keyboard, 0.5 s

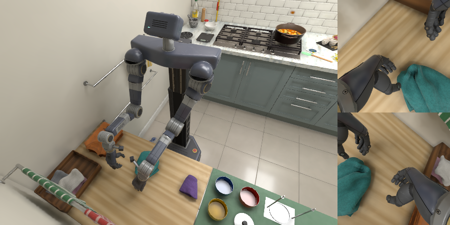R -369 1028 502, 30 90 33, -35 43 -83, 42, tips 15 19 125, 21 75 126, 4 75 125, -13 76 122, -27 78 109. L -228 1060 393, 12 89 44, 68 -40 61, 42, tips 15 -18 124, 21 -75 125, 4 -75 125, -12 -75 122, -28 -77 109. Base. Camera 1899, -4 75 66, 100 6 0

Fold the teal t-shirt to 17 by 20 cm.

R> f2 L> f20 w3
